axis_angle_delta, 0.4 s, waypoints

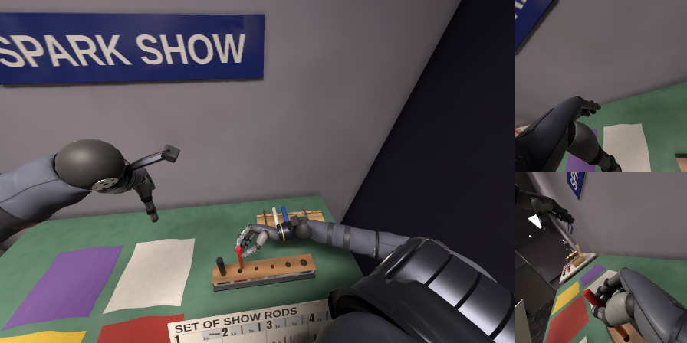R 379 -131 987, -24 93 -29, 96 28 9, 10, tips 15 33 125, 22 59 127, 4 57 125, -13 50 122, -28 52 109. L 517 48 1204, 0 0 -100, -100 0 0, 96, tips 15 12 123, 21 -106 124, 4 -106 125, -13 -107 122, -28 -104 102. Base. Head -30 40. Camera 123 -43 1551, 66 -39 -64, -50 -86 0

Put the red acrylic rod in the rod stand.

right position: 0.1 0.8 -1.6; rotation: 0.27 0.65 -0.71 1.4; gripper: 0.0; thumb: 0.2 1.5 -0.5; index: -0.1 -1.0 -0.4; middle: 0.0 -0.5 -0.3; ring: 0.0 -0.1 0.0; little: 0.0 0.0 0.0
left position: 0.0 0.0 0.0
base: 0.0 0.0 0.0
